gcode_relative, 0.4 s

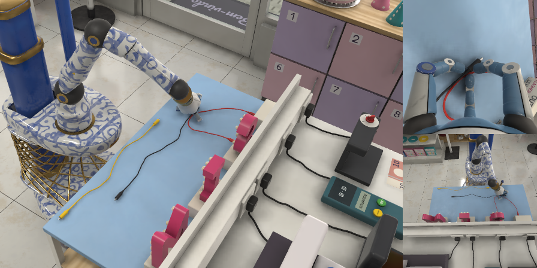R 482 250 7, 1 54 -84, 88 39 26, 17, tips 0 -19 132, 14 8 133, -13 7 133. Base. Camera 1065 -895 1225, -30 62 -72, 86 50 8

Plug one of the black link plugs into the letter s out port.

G91 G1 X0.0 Y0.0 Z0.0 A0.0 B0.0 C0.0 S7.1
M100 (thumb) 0.0 5.4 0.3
M100 (index) 1.1 -0.3 -0.1
M100 (middle) 5.1 -2.3 0.1
